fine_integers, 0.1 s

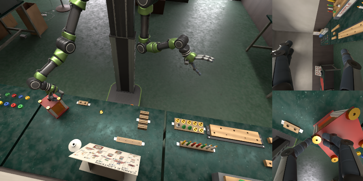R 557 -418 187, 1 -1 -100, 54 -84 2, 27, tips 0 -23 145, 12 21 146, -12 21 146. L 340 664 512, 49 86 -14, -8 -12 -99, 126, tips 0 75 145, 12 -74 147, -12 -74 147. Base. Camera 1081 280 1176, -58 -6 -81, -14 99 3
55679,-41767,18651,29997,8770,133,2702,0,-2301,14501,1151,2077,14635,-1152,2145,14647,33974,66361,51218,-16692,4495,-3821,12610,0,7517,14544,1152,-7405,14655,-1151,-7405,14655,0,0,0

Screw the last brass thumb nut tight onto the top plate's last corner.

55547,-41729,18794,25723,17955,42,2617,0,-2264,14504,1152,2010,14633,-1151,2157,14641,33965,66369,51216,-16698,4484,-3832,12610,0,7519,14542,1152,-7410,14652,-1152,-7410,14652,7,2,-1
